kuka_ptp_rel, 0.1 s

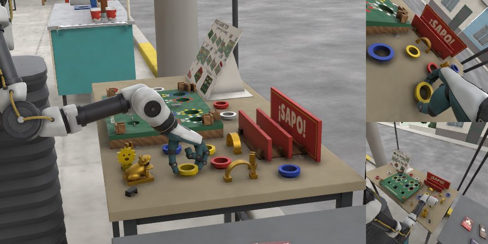R joints 5 23 96 27 -63 -7, 476 -345 22, 0 0 -100, 99 15 0, 51, tips 16 15 124, 24 80 125, 6 81 125, -10 40 63, -21 39 57. Torso joints 424. Base. Camera 86 -1661 600, 27 91 -31, 96 -29 -4

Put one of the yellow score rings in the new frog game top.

PTP_REL {A1 -0.07, A2 0.84, A3 2.22, A4 0.32, A5 -1.85, A6 1.22}
GRIP(35.8)
